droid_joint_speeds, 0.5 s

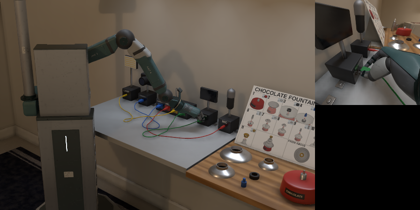R joints 98 55 96 -26 53, -1 -689 42, 41 -51 -76, -74 -67 5, 5, tips 16 33 124, 15 62 125, 7 44 63. Torso joints 602. Base. Camera -2054 -279 946, 93 -8 -37, -8 -100 1

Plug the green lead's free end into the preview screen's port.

[0.02, -0.02, 0.05, -0.03, 0.00, 1.00, -0.003, -0.022, 0.008, -0.004, 0.018, 0.007, 0.000, 0.000, 0.000, 0.000, 0.000, 0.000, 0.002]
